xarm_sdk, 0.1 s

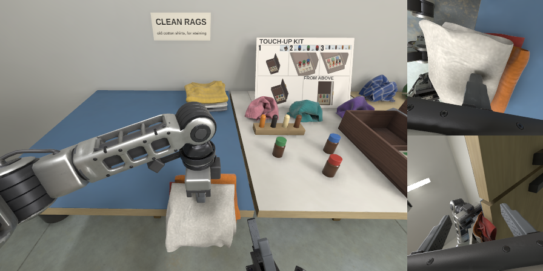R 374 -123 27, 55 25 80, 82 0 -57, 88. L 432 7 82, 3 -4 -100, 100 0 3, 0. Base. Head 0 35. Camera 128 0 473, 82 0 -57, 0 -100 0
right.set_servo_cartesian([373.7, -122.8, 26.8, -35.4, -11.8, -81.9])
right.set_gripper_position(683)
left.set_servo_cartesian([432.5, 7.2, 82.1, 178.3, 2.2, 90.1])
left.set_gripper_position(0)
base.move(0.0, 0.0, 0.0)
head.move(0.1, 35.0)

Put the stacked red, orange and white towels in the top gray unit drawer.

right.set_servo_cartesian([375.1, -118.8, 25.5, -32.8, -12.1, -82.4])
left.set_servo_cartesian([430.8, 7.1, 80.1, 179.8, 1.7, 90.1])
left.set_gripper_position(1)
base.move(-0.1, 0.0, 0.0)
